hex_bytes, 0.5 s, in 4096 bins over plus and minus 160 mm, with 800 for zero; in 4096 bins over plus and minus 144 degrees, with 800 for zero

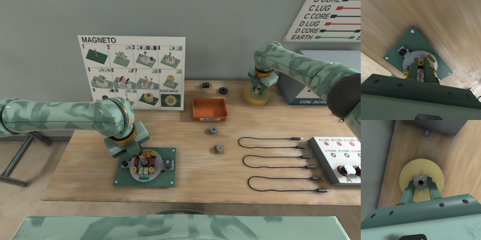R 372 483 515, 30 94 16, 48 0 -88, 33. L -150 468 194, 1 100 1, 83 -1 56, 15. Base. Head 0 55. Camera 538, 0 82 57, 100 0 0

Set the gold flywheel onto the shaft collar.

800800800800800800FFF7FF7FC8038047FBB64FFF800800800800800
